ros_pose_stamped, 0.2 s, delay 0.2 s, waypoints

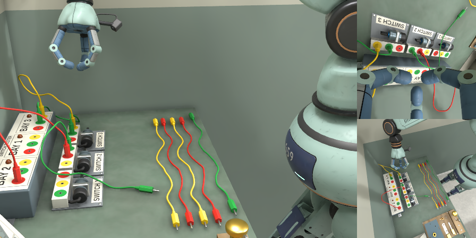R 546 -161 196, 9 41 -91, 20 88 42, 17, tips 0 -16 133, 14 8 133, -15 9 132. Base. Camera 455 749 483, -14 -90 -42, -99 15 0
pose: {position: {x: 0.5459, y: -0.1614, z: 0.1964}, orientation: {x: 0.108, y: 0.970, z: 0.215, w: 0.022}}
gripper: {position: 0.0170}
thumb: {thumb_x: 0.0000, thumb_y: -0.0163, thumb_z: 0.1327}
index: {index_x: 0.0140, index_y: 0.0081, index_z: 0.1328}
middle: {middle_x: -0.0146, middle_y: 0.0087, middle_z: 0.1324}
base: {forward: 0.0000, left: 0.0000, turn_left: 0.000}

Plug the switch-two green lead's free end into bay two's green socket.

pose: {position: {x: 0.5171, y: -0.1337, z: 0.2425}, orientation: {x: 0.076, y: 0.976, z: 0.198, w: -0.039}}
gripper: {position: 0.0168}
thumb: {thumb_x: 0.0000, thumb_y: -0.0154, thumb_z: 0.1325}
index: {index_x: 0.0138, index_y: 0.0081, index_z: 0.1329}
middle: {middle_x: -0.0144, middle_y: 0.0091, middle_z: 0.1327}
base: {forward: -0.0002, left: -0.0002, turn_left: -0.001}
